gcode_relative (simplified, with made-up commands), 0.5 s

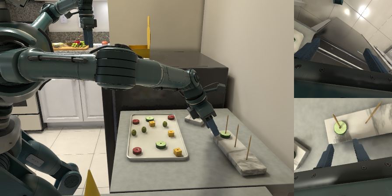R 639 -350 60, 48 -13 -87, -27 -96 0, 48. L 329 229 308, 0 0 -100, 0 100 0, 110. Base. Camera 151 -891 430, 38 86 -35, 92 -40 0

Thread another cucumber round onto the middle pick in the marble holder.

T1 G91 G1 X-106.8 Y26.3 Z15.8 A0.2 B-0.1 C4.7 S48.2
